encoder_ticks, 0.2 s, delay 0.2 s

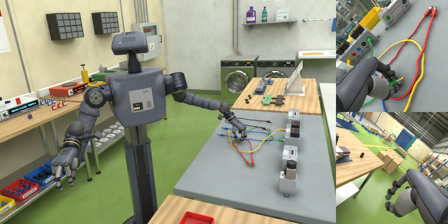R joints 8 29 13 132 7 -91 30, 492 -408 244, 32 -14 -94, 81 -47 35, 19, tips 11 23 124, 20 37 119, 4 78 125, -10 41 60, -22 40 54. L joints -61 20 56 109 62 -43 -10, 131 603 21, 0 0 -100, -85 -53 0, 10, tips 15 -33 124, 23 -58 126, 6 -58 125, -10 -40 61, -21 -40 55. Torso joints 791. Base. Camera 1407 -352 778, -88 34 -33, 38 92 -8
2142,2383,2197,3550,2126,1013,2384,19,11,23,124,20,37,119,4,78,125,-10,41,60,-22,40,54,1357,2277,2684,3288,2758,1561,1932,10,15,-33,124,23,-58,126,6,-58,125,-10,-40,61,-21,-40,55,791,0,0,2048

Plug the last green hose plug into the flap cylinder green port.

2146,2384,2195,3550,2125,1010,2384,19,11,23,124,20,38,119,4,78,125,-10,41,60,-21,40,54,1441,2260,2809,3403,2648,1374,2086,0,18,-62,112,21,-43,120,6,-44,118,-10,-41,57,-21,-40,52,790,0,0,2048
